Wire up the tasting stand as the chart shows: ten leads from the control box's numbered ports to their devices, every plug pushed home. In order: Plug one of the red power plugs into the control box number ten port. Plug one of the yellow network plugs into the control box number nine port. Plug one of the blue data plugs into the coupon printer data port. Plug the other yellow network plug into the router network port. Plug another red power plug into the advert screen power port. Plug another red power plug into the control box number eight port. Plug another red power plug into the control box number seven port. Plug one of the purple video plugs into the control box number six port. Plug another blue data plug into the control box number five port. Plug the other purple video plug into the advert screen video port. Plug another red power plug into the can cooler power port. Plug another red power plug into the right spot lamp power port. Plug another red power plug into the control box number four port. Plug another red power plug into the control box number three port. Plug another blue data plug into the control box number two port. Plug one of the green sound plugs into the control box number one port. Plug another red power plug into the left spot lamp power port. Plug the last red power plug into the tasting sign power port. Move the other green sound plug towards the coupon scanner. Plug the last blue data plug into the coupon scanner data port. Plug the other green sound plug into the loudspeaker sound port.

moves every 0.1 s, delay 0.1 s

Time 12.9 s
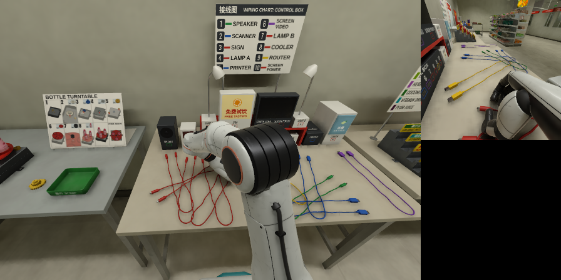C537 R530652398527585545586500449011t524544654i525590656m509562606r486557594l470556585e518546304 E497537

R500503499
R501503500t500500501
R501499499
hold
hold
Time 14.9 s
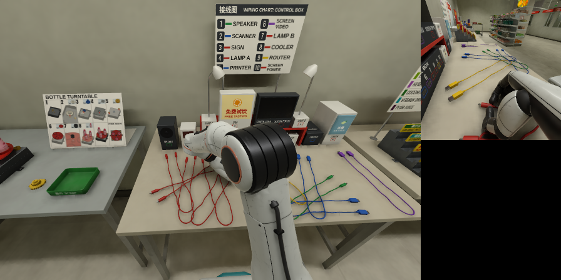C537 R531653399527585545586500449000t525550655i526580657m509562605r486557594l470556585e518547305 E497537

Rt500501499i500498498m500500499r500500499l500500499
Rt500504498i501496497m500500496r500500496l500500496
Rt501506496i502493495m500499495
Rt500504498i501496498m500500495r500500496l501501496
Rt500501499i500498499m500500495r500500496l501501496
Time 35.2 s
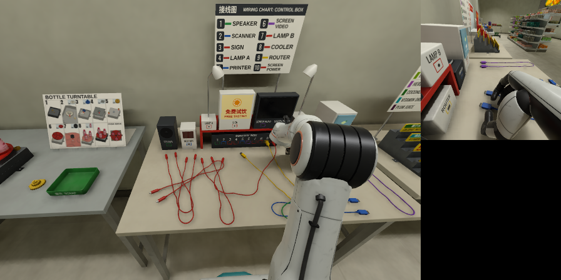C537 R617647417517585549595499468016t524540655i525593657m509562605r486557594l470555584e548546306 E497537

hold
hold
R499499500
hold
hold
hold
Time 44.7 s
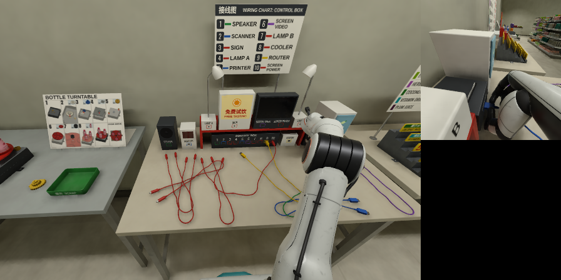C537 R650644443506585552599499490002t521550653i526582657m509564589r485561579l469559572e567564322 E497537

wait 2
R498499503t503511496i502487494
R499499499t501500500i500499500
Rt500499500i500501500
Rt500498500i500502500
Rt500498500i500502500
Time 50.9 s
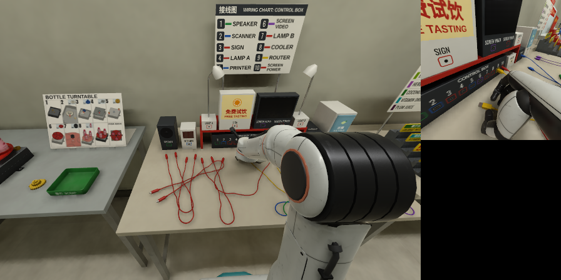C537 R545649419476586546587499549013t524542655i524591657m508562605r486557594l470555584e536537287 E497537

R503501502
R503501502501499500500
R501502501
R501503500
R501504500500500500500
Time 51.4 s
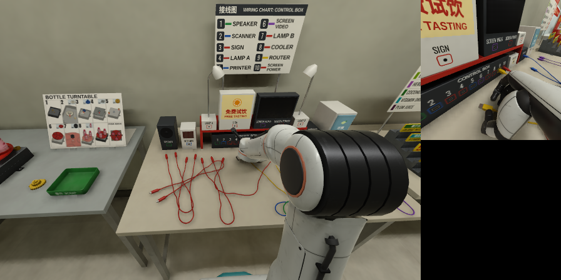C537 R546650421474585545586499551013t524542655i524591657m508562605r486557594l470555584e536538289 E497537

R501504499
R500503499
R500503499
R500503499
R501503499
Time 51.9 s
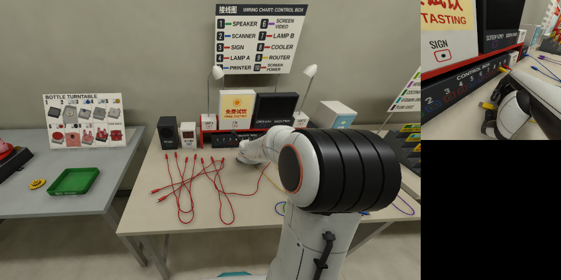C537 R546653421474585545586499551013t524542655i524591657m508562605r486557594l470555584e536538290 E497537

R501503500
R501503500
R500503499
R500499499
hold
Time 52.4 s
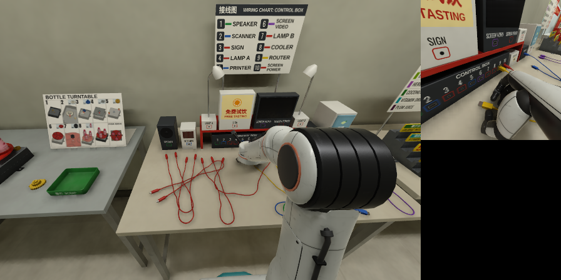C537 R546654421474585545586499551013t525542654i525591656m508562605r486557594l470555584e536539291 E497537

hold
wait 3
Rt500505500i501495500
R500500499
Ri500495500
Rt500502500i500495500
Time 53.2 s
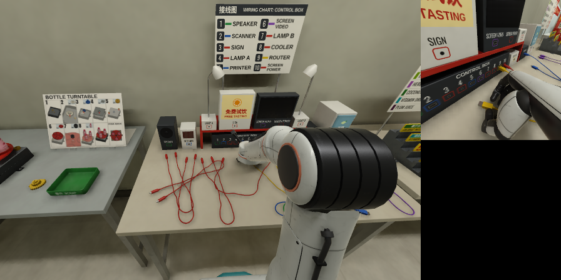C537 R546654421474585545586499551008t525546654i525588657m508562605r486557594l470555584e536539291 E497537

Ri500495500
Rt500502500i501495500
Rt500503500i501495500
Rt499504500i500495500
Rt500501499i500498498
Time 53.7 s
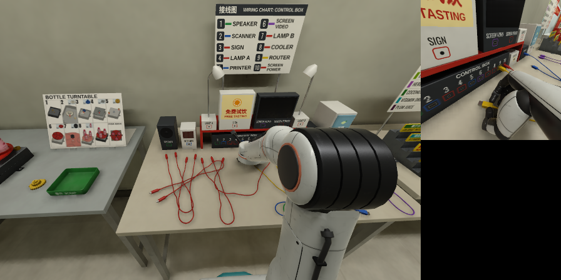C537 R546654421474585545586499551003t525548655i526582657m508562605r486557594l470555584e536539291 E497537

Rt500505497i501494496m500500497r500500496l500501497
Rt501509495i502491494m501500495l501500496
Rt500507497i501493497r500500496l501501496
Rt500503499i500497498m500500495r500500496l501501496
Rm500500496r500501496
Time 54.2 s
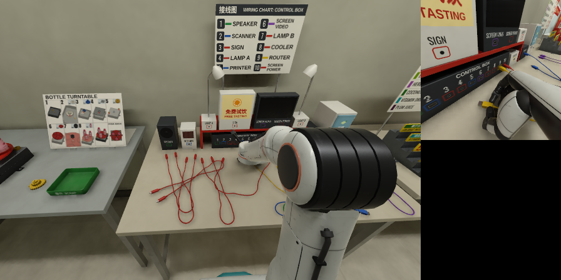C537 R546654421474585545586499551000t525549654i526581656m509562601r486557590l470556581e536539291 E497537

Rm500500496r500501496l501501497
Rm500500496r500501496l500501497
Rm500500496r500501496l500501497
Rt501504499i501495499m500500496r500501496l500501497
Rm500501496r500501497l500501497
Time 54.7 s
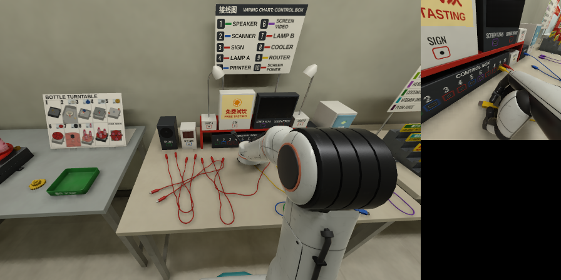C537 R546654421474585545586499551001t525549654i526581656m509562594r486558584l470558576e536539291 E497537

hold
Rm500502498r499502498
hold
hold
R501487499502500500500
R504475499504501500500
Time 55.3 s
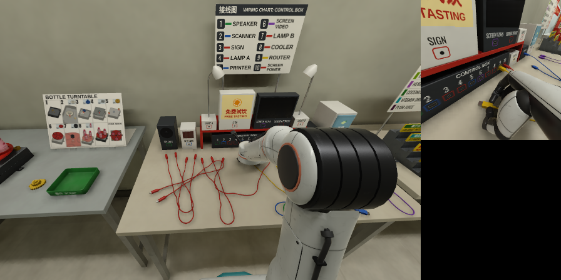C537 R546654421474585545586499551002t525549654i526581657m509564589r485560580l469559572e536539291 E497537

R518467498505505499500t500505498r500501499
R532468498504508499500
R544473499503511499500
R552481499502513499500
R555488499501514500500t501506498i501494497
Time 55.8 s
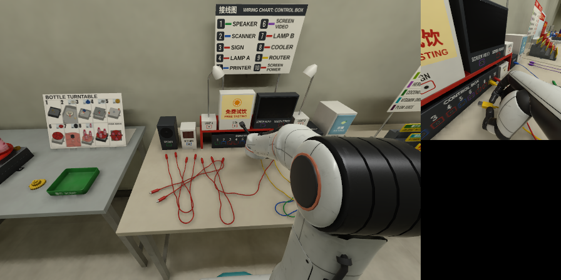C537 R559639421481582554591494541002t525549654i526581657m509564589r486561579l469559572e538536283 E497537

R556492499499514500500t501507497i501493496
R557498500498514500500t501508497i501492496
R557503500498514500500t501509496i501491495
R556508500497514500500t501510496i502490495
R555511502497513500500
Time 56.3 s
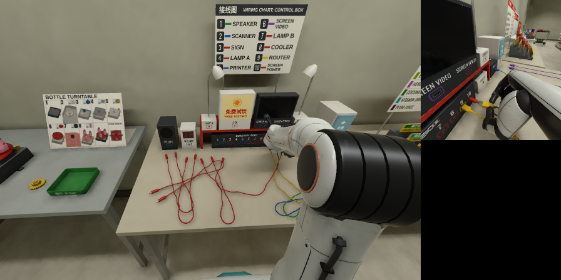C537 R590636421494583556598496517002t525549654i526580657m509564589r486561579l469559572e542538288 E497537

R552515509497512501500
R545516517498510501500
R527513524499506500500
R511510526
R501505517
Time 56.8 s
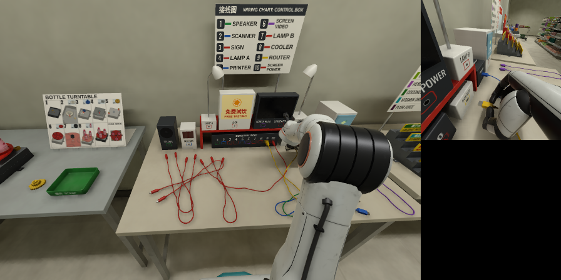C537 R615644428501586552600500499001t525549654i526580657m509564589r486561579l469559572e551546304 E497537

R499501506501501499500
hold
Rt501507497i501493496
Rt501504499i501496498m500500499
hold
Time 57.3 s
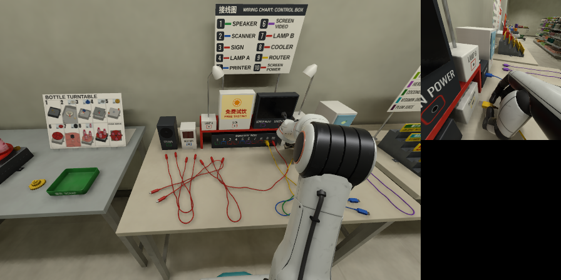C537 R616645432502585552600499498001t525549654i526580657m509564589r486561579l469559572e551548308 E497537

R499499499
hold
hold
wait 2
R499498500
R499498504500499500500t501507497i501493497m500500501
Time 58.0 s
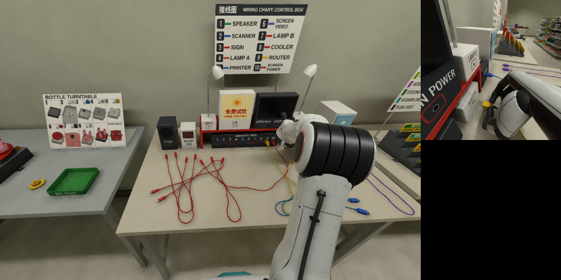C537 R615645432502585552600499498002t525549654i526581657m509564588r486561579l469559572e551548308 E497537

R499498508500498500500t501508497i501492496
R500499507t500509497i501491496
R500499505t501509497
R500498504
R499499503
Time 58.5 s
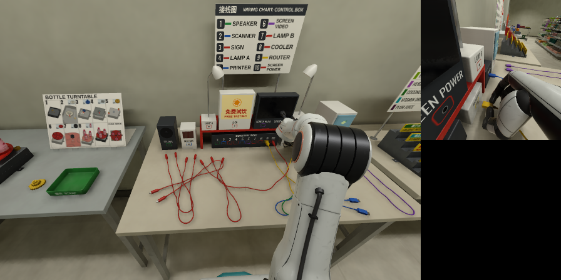C537 R615645436501585552600499499001t525550654i526580657m509564589r486561579l469559572e552549310 E497537

R499500503
R500499503
Rt501510496i502490495
Rt501512495i502488494
Rt502514494i503486493
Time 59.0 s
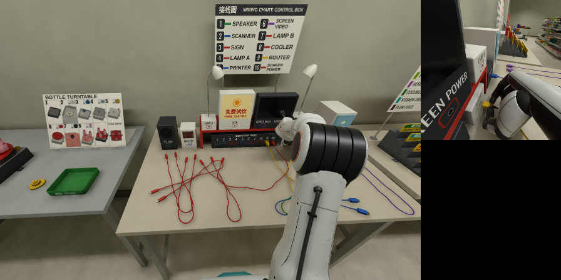C537 R615645437501585552600499499001t525550654i526580657m509564589r486561579l469559572e552550312 E497537

Rt502515493i503485492
Rt503520490i504481488
Rt503522488i504478486
R499499501t504523488i505477486
R498499503i504477486
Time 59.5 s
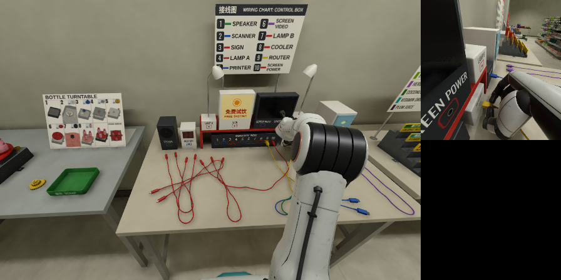C537 R615645437501585552600499499001t525550654i527581657m509564589r486561579l469559572e552550312 E497537

R498498504
R498498506500501500500
R498498506
R498498508
R498498509
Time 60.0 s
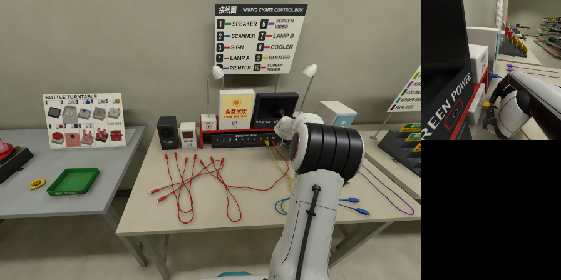C537 R615645439502585552600499498001t524550654i526581657m509564589r486561579l469559572e552551313 E497537

R497498510
R497498509
R497498509
hold
hold
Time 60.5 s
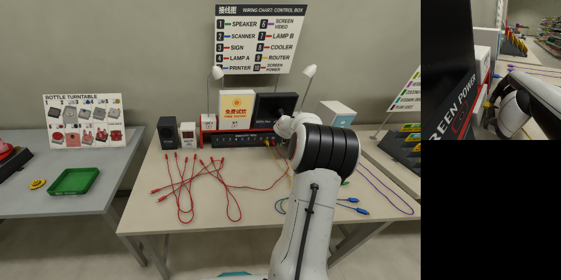C537 R615645441502585552600499497001t522551654i526581657m509564589r486561579l469559572e552552315 E497537

R499499503t502512495i502487494
R499499499500500500500t501500500i500499500
R499499498t500499500i500501500
Rt500498500i500502500
Rt500498500
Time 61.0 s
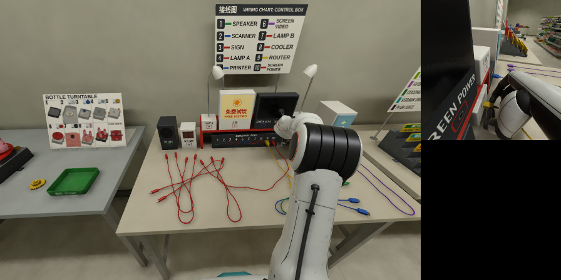C537 R615645440502585552600499497003t522549654i525583658m509564589r486561579l469559572e552552314 E497537

Rt500497500i500502500
Rt501494500i499507499m500498506r500500504l501498504
R500499499t502496500i499508498m500499508r500498505l500498505
Ri500505499m500500508r500497510l501498508
Rt501500501i500501500m499500509l501499506
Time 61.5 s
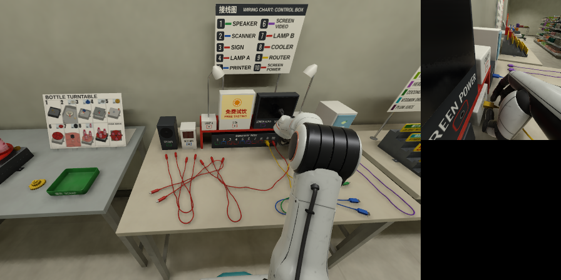C537 R615645440502585552600499497011t523544654i525591656m509563596r486559584l469557576e552552314 E497537

Ri500499501m499499507r500500505l500500504
Rm500499506r500500503l500500502
Ri500499500r500500503l500500502
R501499498
Rr500499502l501500502
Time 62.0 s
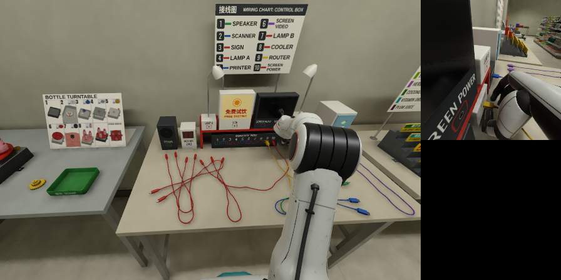C537 R615645440502585552600499497011t524544655i525591657m509562605r486558592l469556583e552552314 E497537

Rl501499501
Rl501499501
hold
R500495497
R499489492
R500486486500498500500
R501487481500496500500
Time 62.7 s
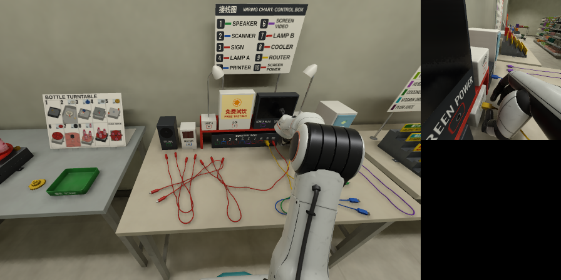C537 R615643438502585552600499497011t524544655i525590657m509562605r486557594l470555584e552550312 E497537

R502488478501495500500
R502488477501495501500
R496486478501496501500
R484480480501499501500
R467482482500502501500
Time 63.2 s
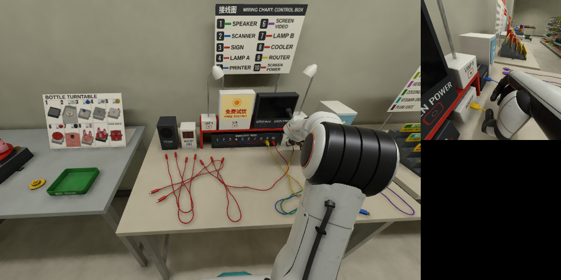C537 R615637428497585553600500505011t524544655i525590657m509562605r486557594l470555584e550543300 E497537

R450492486499505503500
R439500490498506504500
R435503492497506503500
R436503492497505503500
R435503491498504503500
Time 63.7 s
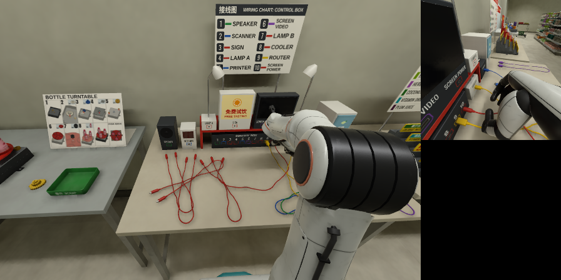C537 R589632420499585553600503497011t524544655i525590657m509562605r486557594l470555584e541539291 E497537

R435502491499504502500
R436502491499504502500
R436503491499504502500
R435504491499504501500
R435505491499505500500
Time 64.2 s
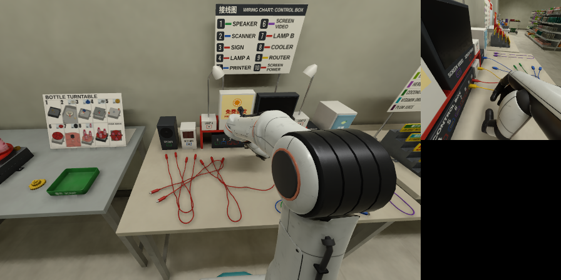C537 R555634416502585553599506487011t524544655i525590657m509562605r486557594l470555584e533538289 E497537

R435507492500505500500
R436511492500505499500
R438516492500505498500
R451523494499506498500
R472530498498506498500
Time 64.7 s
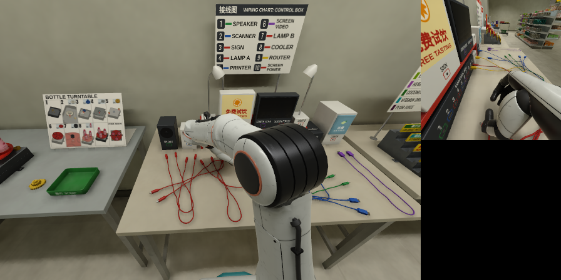C537 R521638411510584553597503477011t524544655i525590657m509562605r486557594l470555584e521542297 E497537

R490527501498504498500
R497513501
hold
R501498499500500501500
R501500499
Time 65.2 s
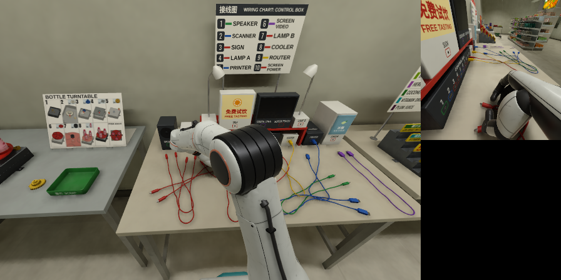C537 R513648411517585551596499471011t524544655i525590657m509562605r486557594l470555584e514548305 E497537

R502500500
R503500500
R505501500
R505501500
R505501500500500501500
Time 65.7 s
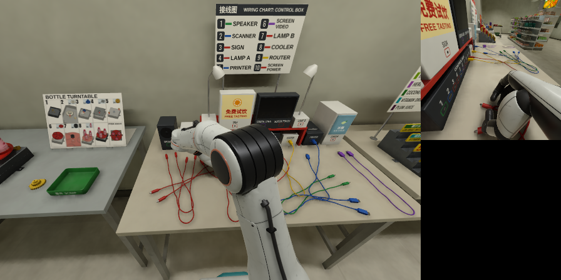C537 R514649411516585550596499470011t524544655i525590657m509562605r486557594l470555584e514548306 E497537

R505501500
R505501500
R505501500500501500500
R505501500
R504501499
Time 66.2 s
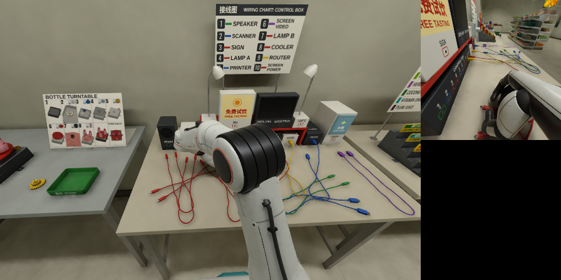C537 R516650412516585550595500470011t524544655i525590657m509562605r486557594l470555584e515548306 E497537

R504501498
R504502498
R505502498
R505501498
R505500498
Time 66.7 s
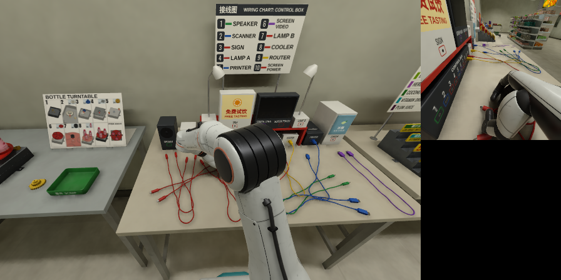C537 R519651411516585550595500470011t524544655i525590657m509562605r486557594l470555584e515548306 E497537

R505501498t501499500
R505501498
R505501498
R505501498
R503501499
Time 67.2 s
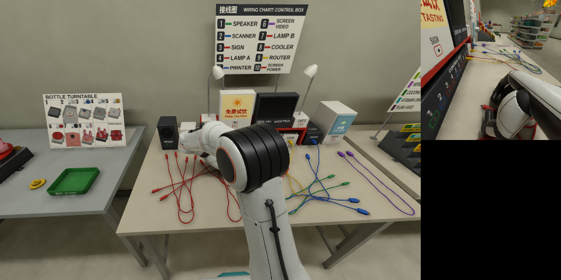C537 R521652411516585550595500470012t525543655i525590657m509562605r486557594l470555584e516548306 E497537

R501502499t499500499
R501503499t499501499
R501503499
R501503499
R501499499
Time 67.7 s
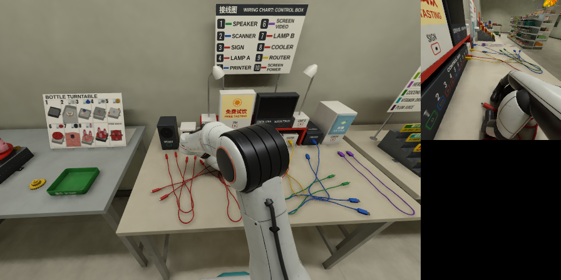C537 R521653411516585550595500470011t525544654i525590656m509562605r486557594l470555584e516548306 E497537

Rt499500501
hold
hold
hold
hold
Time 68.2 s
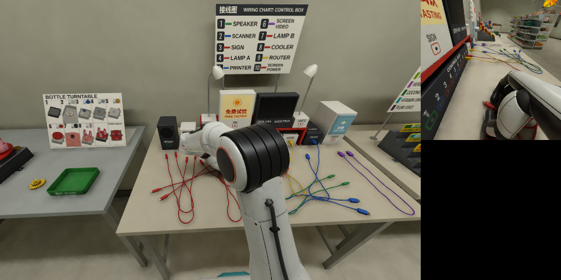C537 R521653411516585550595500470011t524544654i525590657m509562605r486557594l470555584e516548306 E497537

hold
Rt500503500i500496500
R500500500t500504500i500495500
Rt500504500i500495500
Rt500503500i500495500
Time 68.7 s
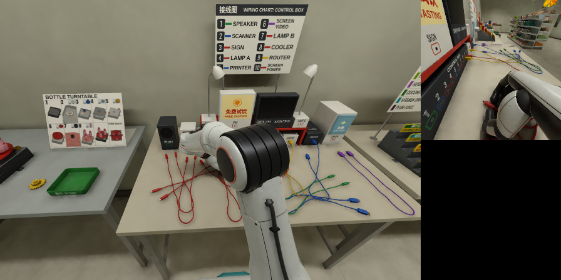C537 R521653411516585550595500470007t524546654i525587657m509562605r486557594l470555584e516548306 E497537

R501500499i501495500
Rt500502500i501495500
Rt500503500i500500499
Rt500504500
Rt500504500
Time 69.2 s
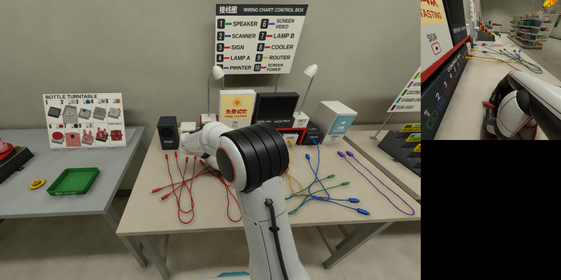C537 R521653411516585550595500470002t525549654i526582657m509562605r486557594l470555584e516548306 E497537

Rt500504500i500501500
Rt500504500
Rt500499500
Rt500501499i500497499m500500499r500500499l500500499
Rt500504498i501494498m500500496r500500496l500501497
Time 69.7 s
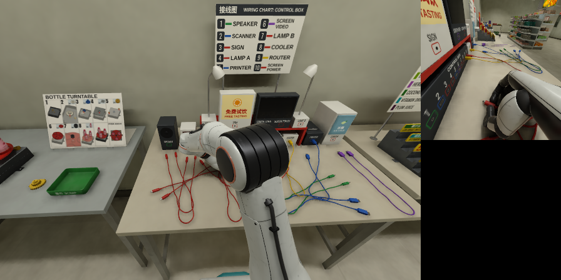C537 R521653411516585550595500470000t525553654i526584656m509562605r486557594l470555584e516548306 E497537

Rt500506497i501493497m500499495l501501496
Rt500506497i501494497m500500495r500500496l501501496
Rm500500495r500500496l501501496
Rm500500496r500500496
Rm500500496r500501496l500501497
